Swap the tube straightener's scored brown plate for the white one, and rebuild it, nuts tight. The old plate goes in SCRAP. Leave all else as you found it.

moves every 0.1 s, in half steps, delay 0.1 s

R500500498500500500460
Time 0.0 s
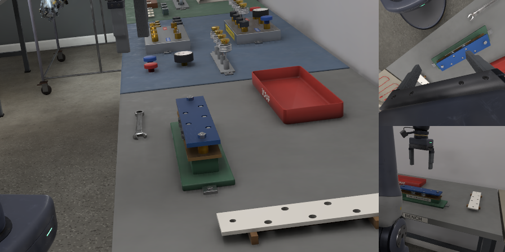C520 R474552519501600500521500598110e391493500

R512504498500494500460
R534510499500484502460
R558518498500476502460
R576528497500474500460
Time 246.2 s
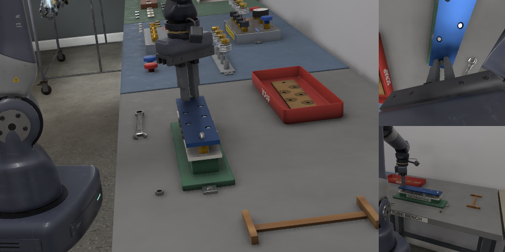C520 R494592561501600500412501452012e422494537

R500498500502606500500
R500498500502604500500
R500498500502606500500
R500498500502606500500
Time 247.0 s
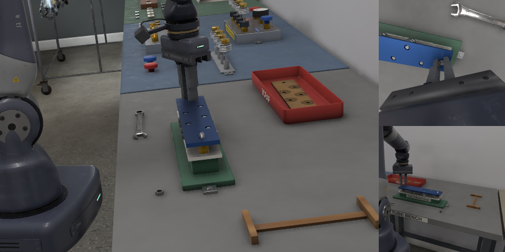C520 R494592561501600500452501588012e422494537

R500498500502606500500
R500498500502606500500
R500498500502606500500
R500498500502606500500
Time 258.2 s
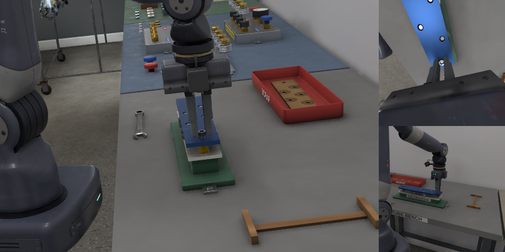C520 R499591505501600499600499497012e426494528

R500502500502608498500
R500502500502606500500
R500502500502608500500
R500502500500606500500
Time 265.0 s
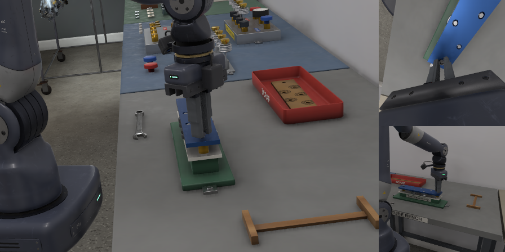C520 R499591505501600499570499571012e426494528

R500500500502608500500
R500500500502610500500
R500500500500608498500
R500500500500608498500
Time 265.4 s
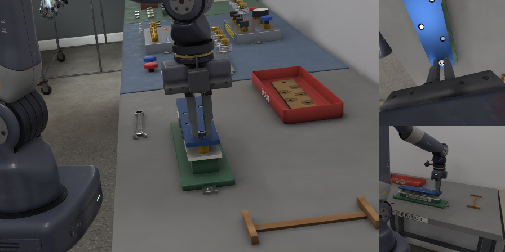C520 R499591505501600500600499500012e426494528

R500500500502608500500
R500500500502608500500
R500500500502608498500
R500500500500608498500
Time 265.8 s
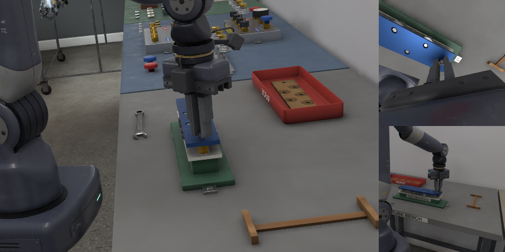C520 R499591505501600500569499428012e426494528

R500500500500608500500
R500500500502602500510
R500500500502564500507
R500500500500522500500
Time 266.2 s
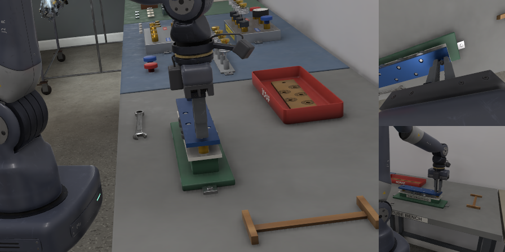C520 R499591505501600500497500400017e426494528

hold
hold
hold
hold
R498498498500456500500
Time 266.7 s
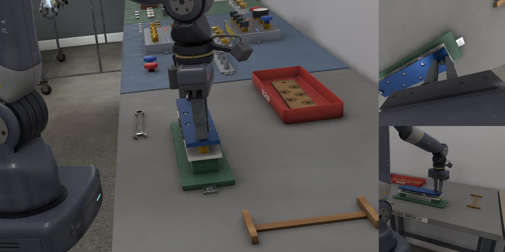C520 R500591505501600500487500401019e426494528

R498498498500410500500
R500498500498394500500
R500500500498394500500
R498500500500392500500
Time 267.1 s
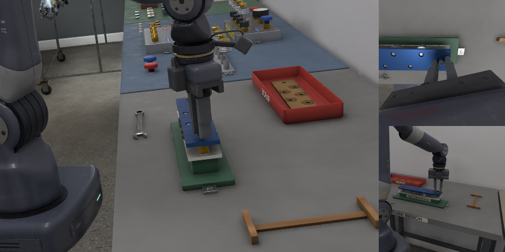C520 R500591505501600499548499412019e426494528

R498500500500392500500
R500500500500390500500
R500500500500392500500
R498500498500392500500
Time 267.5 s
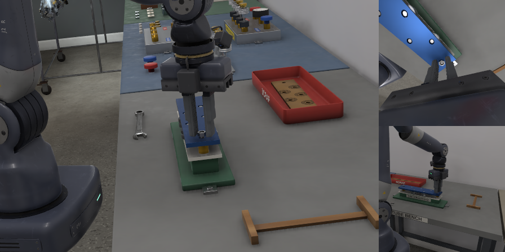C520 R499591505501600500597499474019e426494528

R498498498498394500500
R500498500498392500500
R500500500500392500500
R498500500500392500500
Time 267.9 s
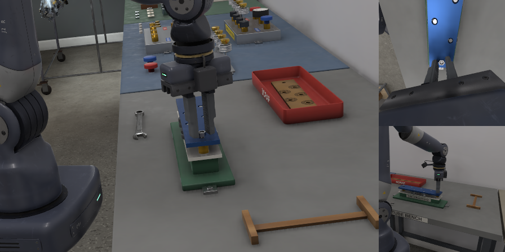C520 R499591505501600499586499551019e426494528

R498500500500392500500
R500498500498394500500
R500500498498392500500
R500500500500392500500
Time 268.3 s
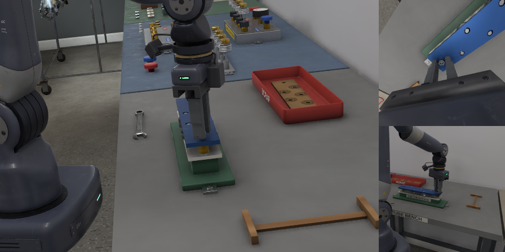C520 R499591505502600499523500597019e426494528

R498500500500392500500
R498498500498392500500
R498498498498392500500
R500500500500390500500
